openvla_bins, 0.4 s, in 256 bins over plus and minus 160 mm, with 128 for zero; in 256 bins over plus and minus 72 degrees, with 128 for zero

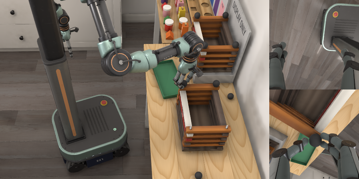R 221 -32 1410, -1 64 77, -77 48 -41, 27, tips 0 -22 144, 12 23 146, -12 21 146. L -416 -267 1993, -1 64 77, 36 72 -59, 126, tips 0 75 145, 12 -74 147, -12 -74 147. Base. Camera 2044, 1 -64 -77

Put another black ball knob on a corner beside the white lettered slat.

127 128 127 129 76 66 55 128 128 128 128 128 128 128 128 128 128 128 128 128 128 128 255 128 128 128 128 128 128 128 128 128 128 128 128
